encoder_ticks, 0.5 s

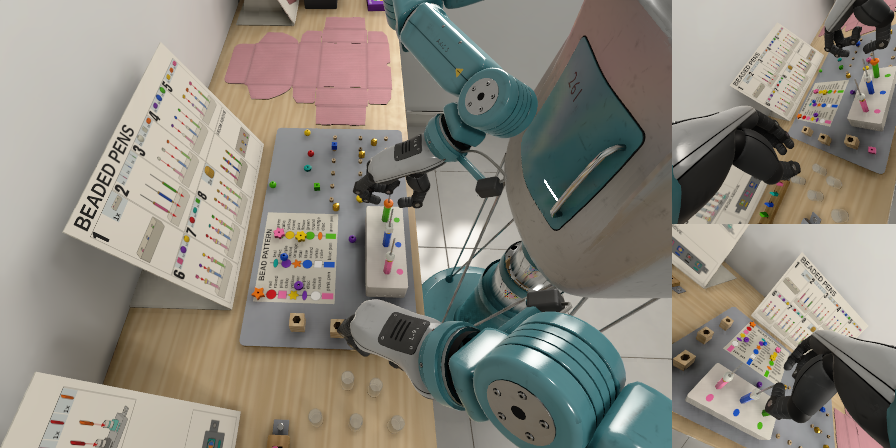R joints 79 4 -95 115 38 -108 112, 369 40 175, 0 0 -100, 99 -11 0, 14, tips 18 26 106, 17 67 108, 7 43 74. L joints 95 84 -102 133 66 -47 27, 392 280 212, 0 0 -100, -86 50 0, 20, tips 15 -29 125, 24 -64 125, 7 -65 126. Torso joints 359. Base. Camera 438 398 660, 2 -55 -84, -100 -3 -1
2943,2094,967,3361,2486,823,3322,14,18,26,106,17,67,108,7,43,74,3126,3006,893,3566,2795,1515,2354,20,15,-29,125,24,-64,125,7,-65,126,359,0,0,2048

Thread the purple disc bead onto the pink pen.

2979,2098,953,3162,2492,1067,3110,15,18,25,106,17,68,108,7,43,73,3123,3006,891,3565,2793,1517,2355,20,15,-29,125,24,-65,125,7,-65,126,360,0,0,2048
